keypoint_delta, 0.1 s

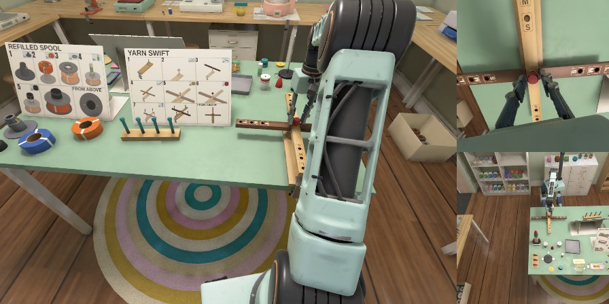R 258 494 625, 0 100 0, -100 0 -8, 37. Base. Camera 597, 0 74 68, 100 0 0

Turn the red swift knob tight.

R500500500490500527510500472 B500500500
